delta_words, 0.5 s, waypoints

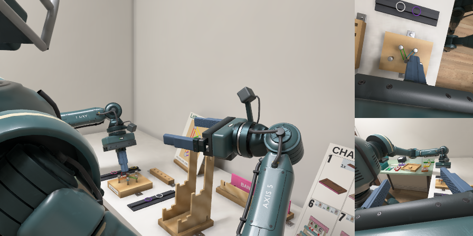R 24 190 631, -82 7 56, 56 -9 83, 110. L -173 453 1009, 25 91 -33, -79 -1 -61, 0. Base. Camera 530, 1 25 97, 100 -3 0

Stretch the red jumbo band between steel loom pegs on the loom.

R right 0 tipaway 0 L right 18 down 4 away 12 tipaway 0 B500500500
